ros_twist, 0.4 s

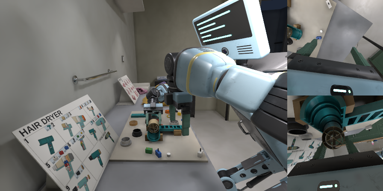R 555 27 89, -11 82 -57, -99 -13 0, 57. L 430 265 202, -1 0 -100, -34 94 0, 110. Base. Camera 441 748 424, 21 -95 -23, -98 -21 -5

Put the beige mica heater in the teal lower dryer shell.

right_twist: {linear: {x: -0.002, y: 0.008, z: -0.001}, angular: {x: 0.01, y: 0.00, z: -0.01}}
right_gripper: {position: 0.053}
left_twist: {linear: {x: 0.000, y: 0.000, z: 0.000}, angular: {x: 0.00, y: 0.00, z: 0.00}}
left_gripper: {position: 0.110}
cmd_vel: {linear: {x: 0.000, y: 0.000}, angular: {z: 0.000}}
